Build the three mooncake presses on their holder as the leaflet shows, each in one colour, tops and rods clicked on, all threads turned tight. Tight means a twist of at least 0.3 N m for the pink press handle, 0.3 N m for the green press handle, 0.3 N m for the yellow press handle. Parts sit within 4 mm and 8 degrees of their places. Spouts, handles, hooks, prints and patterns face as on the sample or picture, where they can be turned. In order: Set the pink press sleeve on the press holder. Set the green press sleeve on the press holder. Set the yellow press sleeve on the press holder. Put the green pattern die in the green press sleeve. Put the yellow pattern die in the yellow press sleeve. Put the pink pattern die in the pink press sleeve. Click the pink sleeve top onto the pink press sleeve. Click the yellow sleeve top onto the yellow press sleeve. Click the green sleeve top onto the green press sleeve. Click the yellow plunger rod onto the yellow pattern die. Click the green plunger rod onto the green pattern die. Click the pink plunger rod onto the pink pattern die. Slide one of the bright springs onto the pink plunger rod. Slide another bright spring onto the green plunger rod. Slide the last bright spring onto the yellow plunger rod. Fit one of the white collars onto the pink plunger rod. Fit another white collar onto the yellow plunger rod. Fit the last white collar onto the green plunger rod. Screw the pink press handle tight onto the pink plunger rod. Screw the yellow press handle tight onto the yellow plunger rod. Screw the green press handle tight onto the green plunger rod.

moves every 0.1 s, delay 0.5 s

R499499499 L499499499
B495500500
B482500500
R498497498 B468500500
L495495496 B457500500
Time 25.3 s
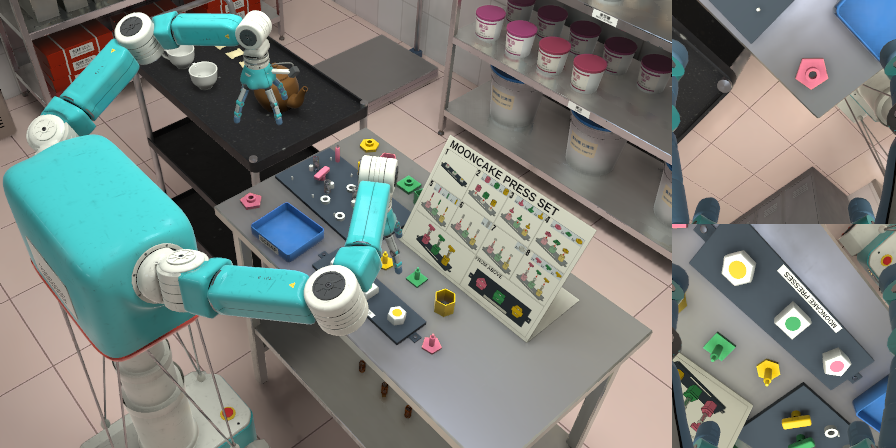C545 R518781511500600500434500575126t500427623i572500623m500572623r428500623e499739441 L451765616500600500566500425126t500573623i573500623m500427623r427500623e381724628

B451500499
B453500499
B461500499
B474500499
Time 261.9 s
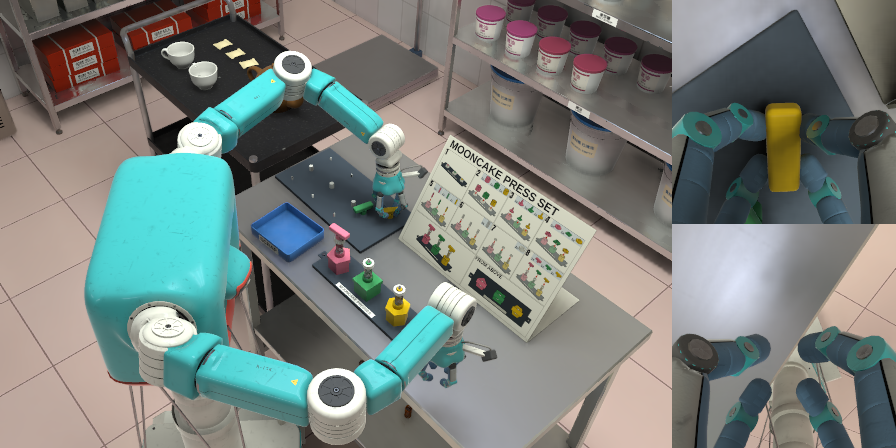C545 R550808452499600500408499460026t500480623i520500623m500520623r480500623e499755400 L533826587508599491578488439023t500518622i519500622m500481622r482500622e469749627

L499490470500483500500
L499490470500483500500
L498490470500482500500
L498489470500482500500e514492483
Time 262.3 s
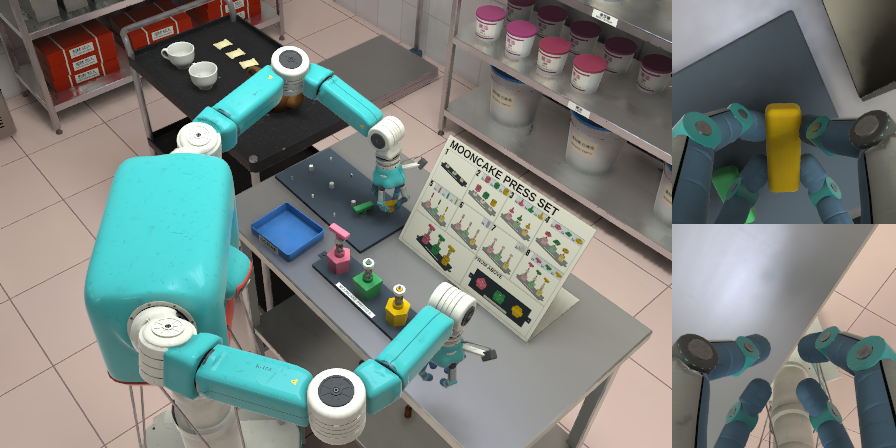C545 R550808452499600500408499460026t500480623i520500623m500520623r480500623e499755400 L533819586509599492584488447023t500518621i519500622m500481622r482500622e468745627

L499489470500482500500e514492482
L499489470500482500500e514493481
L499490470500482500500e514492479
L499490470500482500500e514494478
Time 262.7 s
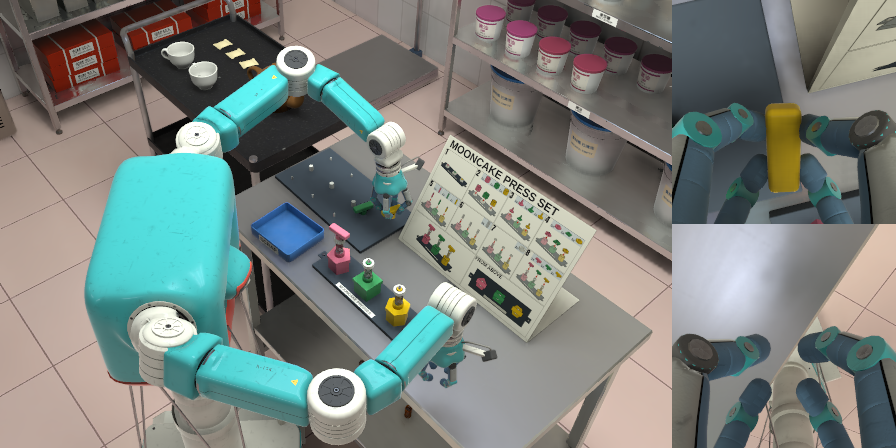C545 R550808452499600500408499460026t500480623i520500623m500520623r480500623e499755400 L533814575511599494595488470023t500518621i519500622m500481622r482500622e473742622

L499489470500482500500e513495478
L499489470500483500500e512493477
L499489470500483500500
L498489470500482500500
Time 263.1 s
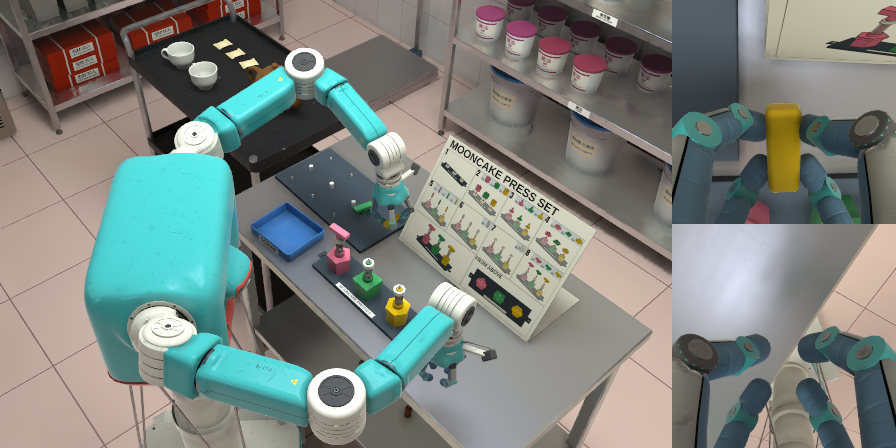C545 R550808452499600500408499460026t500480623i520500623m500520623r480500623e499755400 L533809560512599498599488501023t500518621i519500622m500481622r482500622e480739614

L499490470500482500500
L499490471500482500500
L499489470499482500500
L499489470499483499500
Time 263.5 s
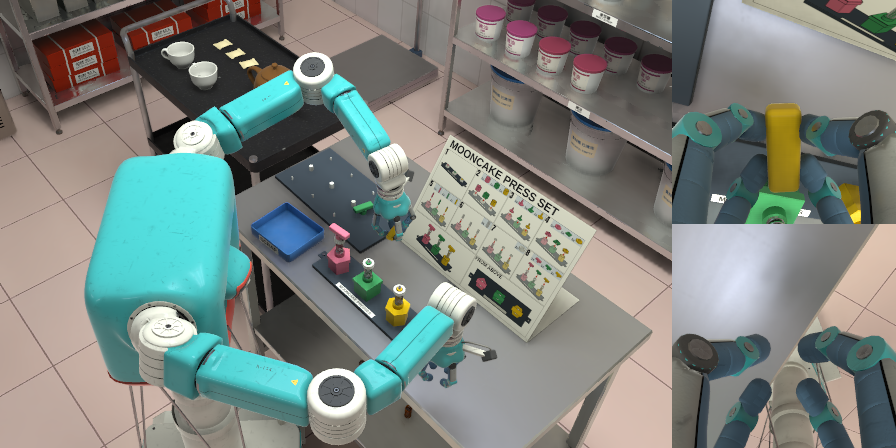C545 R550808452499600500408499460026t500480623i520500623m500520623r480500623e499755400 L533806547513599501595488527023t500518621i519500622m500481622r482500622e486736604

L499489470500483499500
L499489470500482500500
L499489470500482500500
L499490470500483500500
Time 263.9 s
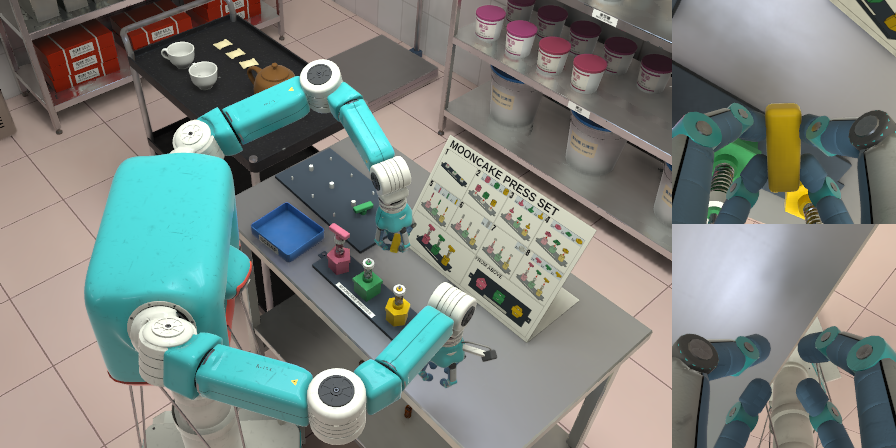C545 R550808452499600500408499460026t500480623i520500623m500520623r480500623e499755400 L533802533511599505585488552023t500518621i519500622m500481622r482500622e490734592

L499490471500483500500
L498490473500484500500
L498492479500488500500
L499494485500491500500
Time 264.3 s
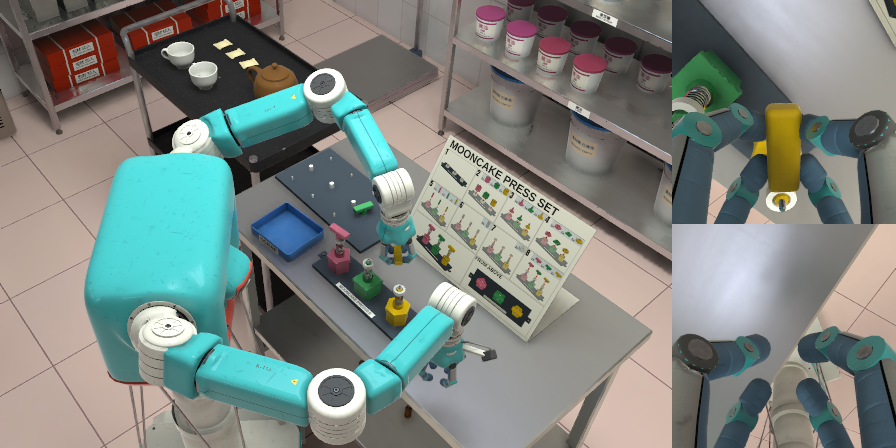C545 R550808452499600500408499460026t500480623i520500623m500520623r480500623e499755400 L533797520510599507567488573023t500518621i519500622m500481622r482500622e493731579

L499496493
L499498498
hold
hold
